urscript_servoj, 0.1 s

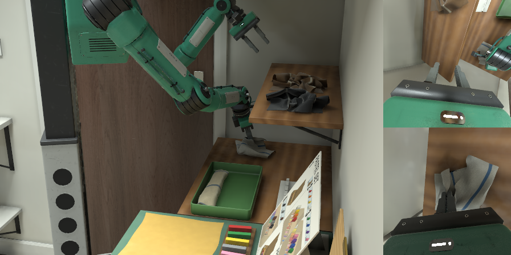R joints 38 -8 -67 52 22 -58 64, 602 156 850, 32 19 -93, -4 -98 -22, 3. L joints 30 9 -20 118 18 -100 -78, 625 122 1234, 63 -24 -74, -70 23 -68, 40. Torso joints 882. Base. Camera 113 -1744 1629, 12 93 -35, 99 -13 -1
servoj([0.6680, -0.1458, -1.1688, 0.9041, 0.3798, -1.0155, 1.1146]) # right
rq_move(249) # right
servoj([0.5317, 0.1612, -0.3426, 2.0652, 0.3225, -1.7393, -1.3697]) # left
rq_move(162) # left
set_torso([0.882])
set_base([0.000, 0.000, 0.0000])

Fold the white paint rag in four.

servoj([0.6657, -0.1715, -1.1682, 0.8578, 0.3834, -0.9815, 1.1013]) # right
rq_move(247) # right
set_base([0.000, 0.000, 0.0003])
